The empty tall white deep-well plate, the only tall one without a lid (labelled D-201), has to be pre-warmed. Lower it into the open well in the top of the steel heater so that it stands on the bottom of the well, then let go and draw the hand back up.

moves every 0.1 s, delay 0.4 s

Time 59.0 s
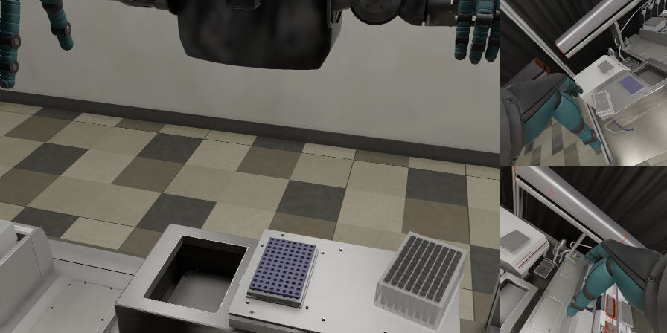C532 R442555397500600501471501404096t515488623i521606624m504606625r487607622e399542488 L569558422499600500529500596096t515512623i521394624m504394625r487393622e637562486

hold
B495500500
B482500500
B465500499
B451499499
B446499499
B450500500
B463500500
B481500500
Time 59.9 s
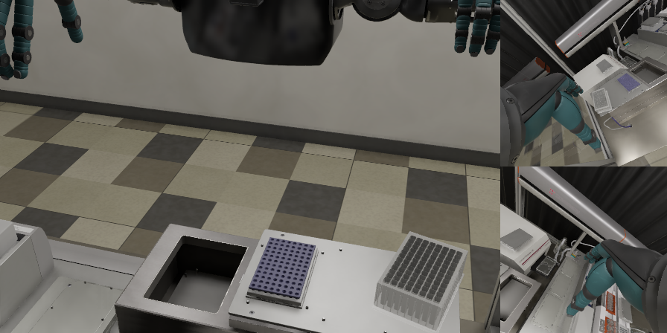C532 R444554405500600501471501404096t515488623i521606624m504606625r487607622e401542494 L572557430499600500529500596096t515512623i521394624m504394625r487393622e639562492

hold
hold
hold
hold
hold
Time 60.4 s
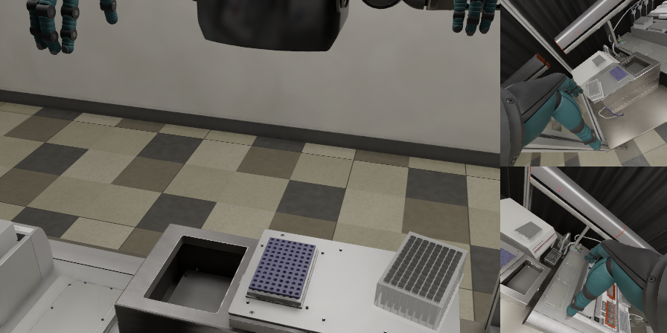C532 R450555424500600501471501404096t515488623i521606624m504606625r487607622e407542515 L577558449499600501529500596096t515512623i521394624m504394625r487393622e645563512

hold
hold
Li499500500m500513500r500505501
Li496500500m500539491r500528499
Li495500500m501556468r501560478
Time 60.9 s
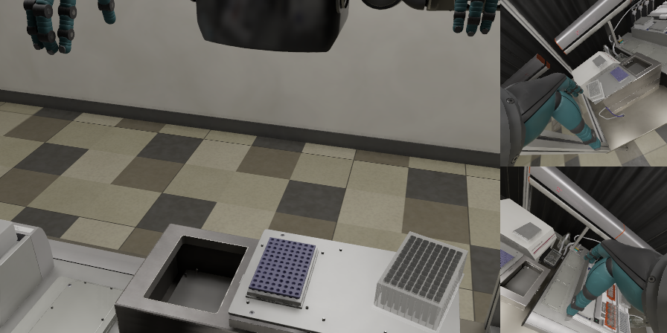C532 R450555423500600501471501404096t515488623i521606624m504606625r487607622e407542514 L577558448499600500529500596096t515512623i521394624m504394625r487393622e645562512

Li495500500m502546454r502559452
Lm502523460r504534447
Lm501506479r502508470
Li500499500r500501491
Lr500500496
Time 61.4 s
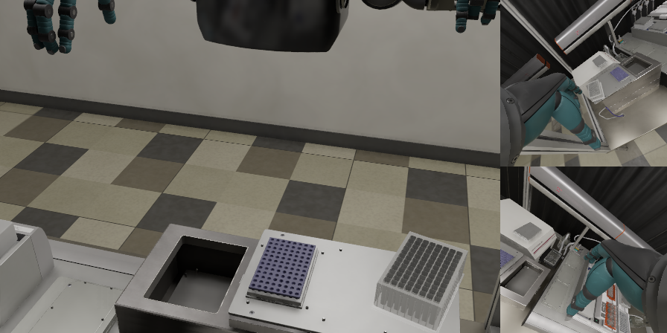C532 R450555423500600501471501404096t515488623i521606624m504606625r487607622e407542514 L577558448499600500529500596078t515512623i517395624m505444605r486441611e645562512

hold
L500504499
L499515498
L499529497
L498543495
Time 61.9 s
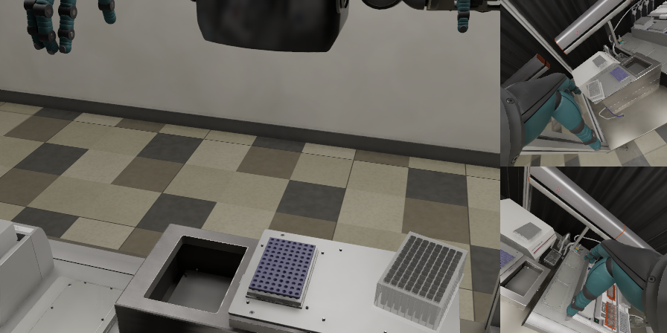C532 R450555423500600501471501404096t515488623i521606624m504606625r487607622e407542514 L577558448499600500529500596072t515512623i515395624m506456575r490460567e645562512

L497553493
L497558493
L497559492e490553509
L497559491500498500500
L495556486500494499500
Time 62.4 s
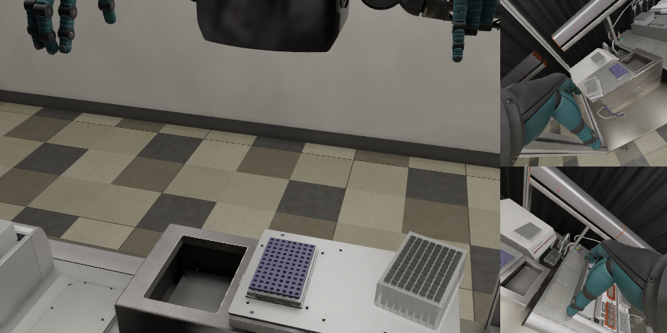C532 R450555423500600501471501404096t515488623i521606624m504606625r487607622e407542514 L576570446499600500529500596071t515512623i515395624m506456575r490460566e644574509

L492551478500486499500
L490541472500480499500
L491525471499477500500e502473482
L492511474499478500500e495480474
L493504475499478500500e485498469
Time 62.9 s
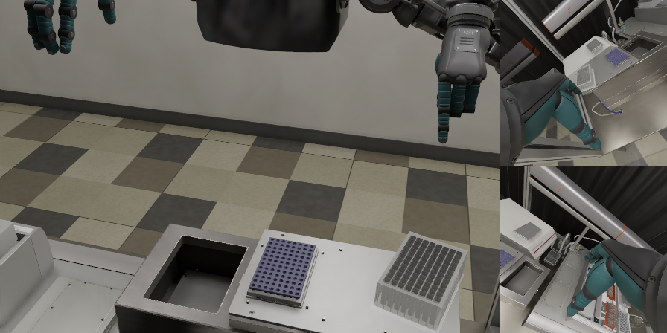C532 R450555423500600501471501404096t515488623i521606624m504606625r487607622e407542514 L574599441499600501524499597071t515512623i515395624m506456575r490460566e639599513

L492503473500476500500
L490501470500473500500
L488500466499470500500
L487500464499468500500e450514456
L486500465500468500500e461490459
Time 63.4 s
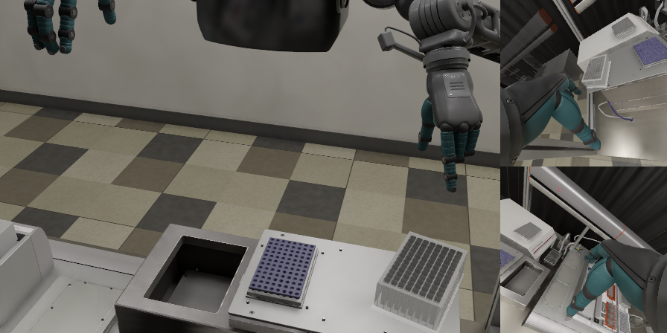C532 R450555423500600501471501404096t515488623i521606624m504606625r487607622e407542514 L570609428500600501486499599071t515512623i515395624m506456575r490460566e638593504

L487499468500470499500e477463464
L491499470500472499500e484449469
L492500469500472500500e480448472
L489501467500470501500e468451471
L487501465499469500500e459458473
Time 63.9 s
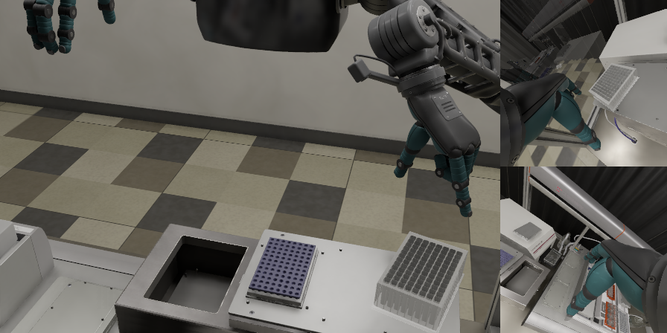C532 R449555423500600501471501404096t515488623i521606624m504606625r487607622e407542514 L563609411499600501439499579071t515512623i515395624m506456575r490460566e617599482

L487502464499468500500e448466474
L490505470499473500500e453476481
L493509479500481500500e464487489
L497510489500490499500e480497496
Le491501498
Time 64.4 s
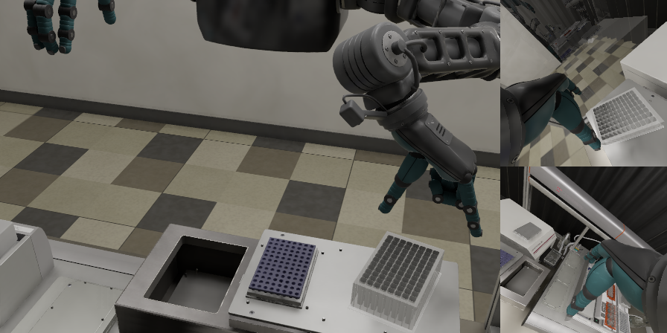C532 R450555423500600501471501404096t515488623i521606624m504606625r487607622e407542514 L558610394500600500408500539071t515512623i515395624m506456575r490460566e603575467

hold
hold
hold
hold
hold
